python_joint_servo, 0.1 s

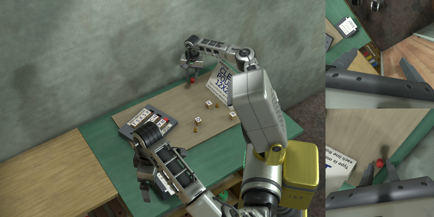R joints 98 73 -114 52 -78 79 -115, 407 -631 65, 0 1 -100, 100 3 0, 31. L joints -21 144 55 82 139 -110 37, 372 233 449, 0 0 -100, 0 100 0, 110. Torso joints 383. Base. Camera 160 836 1453, 18 -65 -74, -97 -23 -4
right.servo_j([1.714, 1.279, -1.981, 0.900, -1.361, 1.384, -2.010])
right.gripper.move(0.031)
left.servo_j([-0.374, 2.513, 0.955, 1.430, 2.430, -1.916, 0.651])
left.gripper.move(0.110)
torso.move(0.383)
base.move(0.000, 0.000, 0.000)

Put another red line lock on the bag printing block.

right.servo_j([1.683, 1.259, -1.976, 0.827, -1.340, 1.376, -2.085])
